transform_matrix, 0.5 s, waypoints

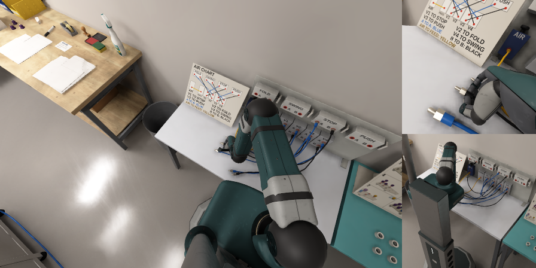R 428 286 847, -6 34 -94, 99 17 0, 3, tips 18 34 106, 18 59 107, 6 45 63. Base. Camera -6 205 1846, 38 22 -90, 50 -86 0
matrix: -0.155 0.986 -0.059 0.428 0.926 0.165 0.339 0.286 0.344 -0.002 -0.939 0.847; gripper: 0.003; thumb: 0.018 0.034 0.106; index: 0.018 0.059 0.107; middle: 0.006 0.045 0.063
base: 0.000 0.000 0.000

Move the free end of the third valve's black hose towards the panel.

matrix: -0.154 0.986 -0.057 0.428 0.927 0.164 0.338 0.287 0.343 -0.001 -0.939 0.847; gripper: 0.013; thumb: 0.018 0.026 0.107; index: 0.018 0.068 0.108; middle: 0.006 0.045 0.066
